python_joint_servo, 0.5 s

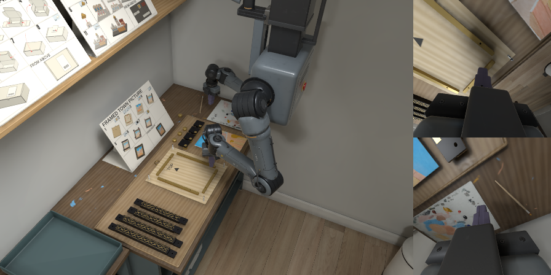R joints 7 -5 25 95 -37 -101 -59, 442 -336 89, 1 0 -100, 94 -34 0, 0. L joints -26 6 -20 123 -33 -97 -10, 234 111 83, 0 1 -100, -88 -47 -1, 0. Torso joints 556. Base. Camera -240 1229 1370, 30 -67 -68, -90 -43 2
right.servo_j([0.119, -0.084, 0.442, 1.664, -0.641, -1.771, -1.030])
right.gripper.move(0.000)
left.servo_j([-0.454, 0.099, -0.342, 2.140, -0.569, -1.701, -0.171])
left.gripper.move(0.000)
torso.move(0.556)
base.move(0.000, 0.000, 0.000)

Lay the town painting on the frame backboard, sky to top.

right.servo_j([-0.063, -0.123, 0.334, 1.849, -0.451, -1.770, -0.751])
left.servo_j([-0.331, 0.119, -0.509, 2.061, -0.427, -1.729, 0.228])
